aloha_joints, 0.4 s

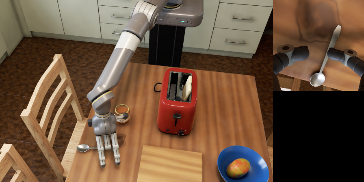R joints 11 79 -11 38 -8 74 -61, 796 -192 800, 2 0 -100, 93 37 2, 30, tips 0 -28 158, 30 125 157, 0 25 160, -30 121 160. Torso joints 797. Camera 1473 51 1849, -68 -11 -72, -16 99 0
[0.197, 1.382, -0.186, 0.663, -0.144, 1.287, -1.069, 0.20, 0.000, -0.028, 0.158, 0.030, 0.125, 0.157, 0.000, 0.025, 0.160, -0.030, 0.121, 0.160, 0.797]

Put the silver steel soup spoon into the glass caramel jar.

[0.195, 1.411, -0.198, 0.615, -0.139, 1.299, -1.014, 0.22, 0.000, -0.030, 0.158, 0.030, 0.125, 0.157, 0.000, 0.027, 0.160, -0.030, 0.126, 0.156, 0.797]
